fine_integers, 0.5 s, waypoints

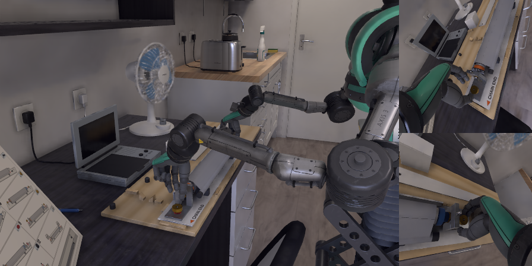R 509 -226 40, -1 -1 -100, 91 -42 -1, 36, tips 15 21 124, 24 72 125, 6 72 125, -10 40 66, -21 39 59. L 504 300 87, -1 0 -100, -74 67 0, 35, tips 16 -22 124, 23 -72 125, 6 -72 126, -10 -40 66, -22 -39 60. Base. Camera 182 1004 511, 33 -89 -33, -94 -35 0
50869,-22569,4024,26428,16966,-236,3589,1494,2141,12440,2373,7228,12503,638,7233,12493,-984,4039,6555,-2137,3930,5878,50411,30048,8707,12753,-28617,-23,3488,1557,-2202,12400,2348,-7166,12526,616,-7214,12556,-1005,-4008,6617,-2165,-3928,5964,0,0,0

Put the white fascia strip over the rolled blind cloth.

50997,-22632,7928,26427,16967,-236,3589,1512,2094,12419,2370,7236,12500,635,7241,12489,-990,4002,6582,-2108,3869,5949,50386,30053,11575,12753,-28617,-24,3512,1543,-2165,12398,2351,-7159,12528,615,-7208,12559,-1007,-4005,6560,-2140,-3936,5962,2,0,0
